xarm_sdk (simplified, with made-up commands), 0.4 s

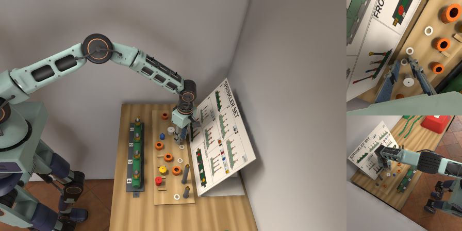R 653 135 30, 0 0 -100, -70 -72 0, 33. Base. Camera 507 -563 912, 10 69 -72, 100 -6 8
arm.set_servo_cartesian([653.1, 134.7, 29.6, 179.9, 0.0, -44.1])
arm.set_gripper_position(203)
base.move(0.0, 0.0, 0.0)

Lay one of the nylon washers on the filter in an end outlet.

arm.set_servo_cartesian([652.6, 133.9, 26.3, 179.9, 0.5, -44.1])
arm.set_gripper_position(109)
base.move(-0.1, -0.1, 0.0)
